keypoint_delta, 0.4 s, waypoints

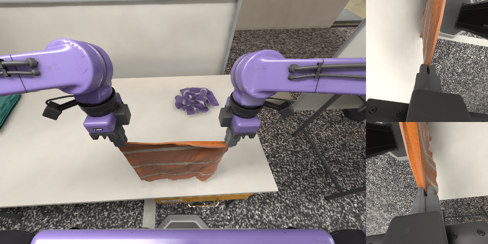R 134 392 218, 0 100 -10, -5 10 99, 5. L -164 366 202, 1 100 -9, 5 -9 -99, 3. Base. Head 0 54. Camera 1522, 0 81 58, 100 0 0

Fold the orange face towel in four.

R499525494502496485502500494 L501525496500497492500498483 B500500500 E500500
